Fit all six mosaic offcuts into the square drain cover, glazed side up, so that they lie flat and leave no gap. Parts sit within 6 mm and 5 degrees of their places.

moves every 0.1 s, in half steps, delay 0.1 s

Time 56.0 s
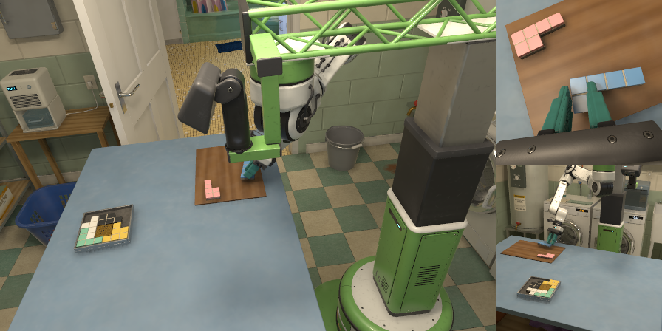C536 R482701521440579509515500599025e568587519

R400472472501526502500e512606504
R393476471501528502500e490638506
R392482469500530500500e459648517
R389486468500530500500e421648524
R388488466501530502500e390638526
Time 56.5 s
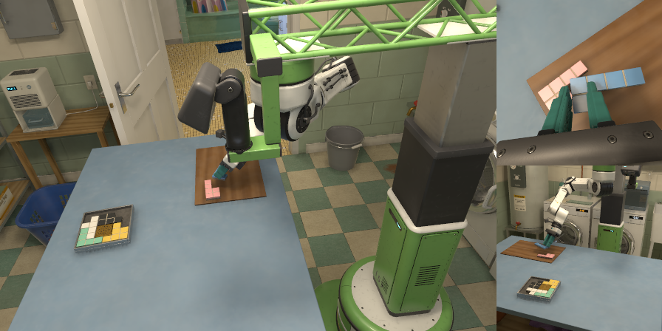C536 R453695513444580523539500592025e562618522

R388490466503530501500e365624524
R388492466503530501500e346610516
R388494466500530500500e336594506
R388496464500530500500e328578493
R390498464501530502500
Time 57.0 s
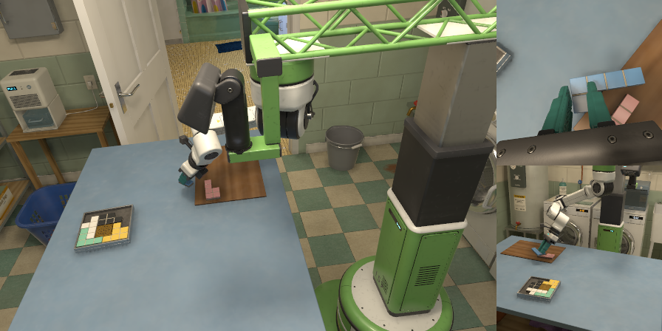C536 R423693504453580538562500578025e524644524

R390500464501530502500e330536476
R390500464500528500500e318486485
R389500462502528499500e310442486
R389500462503528501500e314422474
R391500463501528502500e325416454
